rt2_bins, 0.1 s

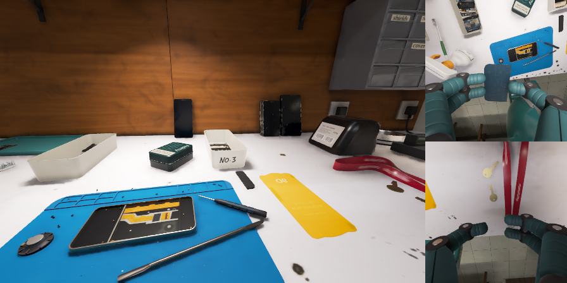R 382 -359 863, 0 -3 -100, 12 -99 3, 24, tips 0 -21 129, 12 20 131, -12 20 131. L 357 244 1044, 0 2 -100, -8 -100 -2, 32, tips 0 26 129, 12 -23 130, -12 -23 130. Base. Head 3 17. Camera 185 4 928, 95 5 -30, 5 -100 0

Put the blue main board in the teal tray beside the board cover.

0 128 128 128 128 128 128 206 128 128 128 128 128 128 128 128 128 128 128 128 128 128 128 220 128 128 128 128 128 128 128 128 128 127 139 128 128 128
